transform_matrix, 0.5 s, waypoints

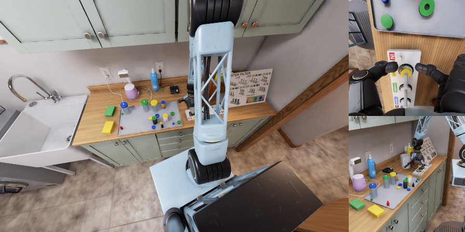R 501 -187 974, 0 -1 -100, 97 -22 0, 40, tips 0 -33 158, 30 123 158, 0 30 161, -30 124 157. Camera 6 173 1732, 53 -24 -81, -41 -91 0
matrix: 0.222 0.975 0.003 0.501 0.975 -0.222 -0.006 -0.187 -0.005 0.004 -1.000 0.974; gripper: 0.040; thumb: 0.000 -0.033 0.158; index: 0.030 0.123 0.158; middle: 0.000 0.030 0.161; ring: -0.030 0.124 0.157

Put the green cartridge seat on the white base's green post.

matrix: 0.316 0.949 0.005 0.569 0.949 -0.316 -0.004 -0.072 -0.002 0.006 -1.000 0.955; index: 0.030 0.126 0.156; ring: -0.030 0.124 0.158
